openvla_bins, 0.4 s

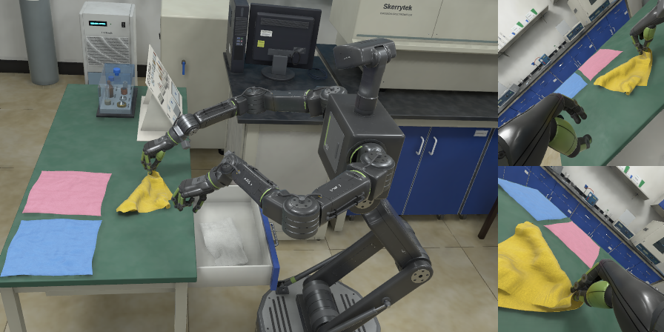R -362 14 1888, -26 83 49, -94 -8 -34, 0, tips 14 42 126, 27 48 125, 5 51 126, -10 43 56, -22 42 51. L -189 128 1590, -23 80 55, 97 24 7, 28, tips 15 -25 124, 24 -68 125, 6 -68 125, -10 -40 66, -21 -39 59. Base. Camera 1918, 9 -83 -55

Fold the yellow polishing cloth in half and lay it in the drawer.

128 129 127 128 128 128 0 128 128 128 128 128 128 128 128 128 128 128 128 128 128 128 127 129 129 128 128 128 77 128 128 128 128 128 128 128 128 128 128 128 128 128 128 128 128 128 128
